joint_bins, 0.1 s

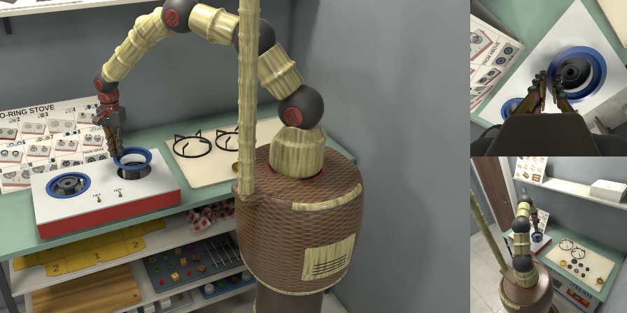R joints -40 40 29 67 0 44 83, 560 445 151, -1 0 -100, -68 -73 1, 11. Torso joints 408. Base. Camera -943 639 1079, 76 -34 -55, -40 -92 1

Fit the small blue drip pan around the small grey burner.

128 131 128 127 128 126 128 14 128 128 128 128
